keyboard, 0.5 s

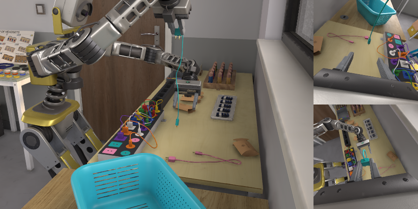R 71 116 1048, 25 77 59, 92 0 -38, 22. L 114 437 1189, -21 57 -79, -97 0 26, 70. Base. Camera 1320, 0 34 94, 100 0 0

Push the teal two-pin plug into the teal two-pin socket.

R> x22 L> a25 f23 s69 i5 j4 x26
